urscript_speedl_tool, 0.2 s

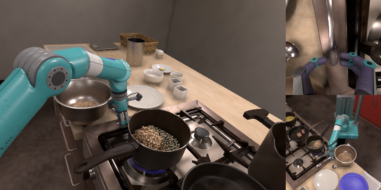R -28 481 582, 12 99 6, 44 0 -90, 26, tips 0 -20 108, 10 20 109, -10 20 109. Camera 1402, 6 51 86, 99 -12 0

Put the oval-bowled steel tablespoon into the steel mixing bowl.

speedl(in_tool([0.000, 0.000, 0.000, 0.00, 0.00, 0.00]), a=5)
rq_move(211)
set_thumb([0.000, 0.025, 0.005])
set_index([0.000, -0.026, 0.000])
set_middle([0.000, -0.027, 0.004])
